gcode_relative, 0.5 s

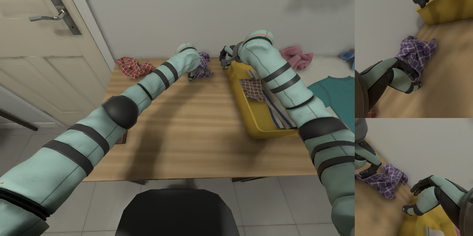R 687 -204 97, 24 2 -97, 97 9 24, 38, tips 13 14 104, 18 64 105, 4 64 105. L 688 -66 12, 0 0 -100, -98 18 0, 11, tips 13 -30 103, 18 -52 104, 4 -54 104. Base. Head 0 46. Camera 191 -1 462, 51 0 -86, 0 -100 0

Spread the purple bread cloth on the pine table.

T2 G91 G1 X-0.3 Y0.1 Z-2.0 A0.0 B0.0 C0.0 S0.0
T2 M100 (thumb) 0.0 0.7 1.1
T2 M100 (index) -0.2 1.5 0.5
T2 M100 (middle) -0.2 3.0 0.9
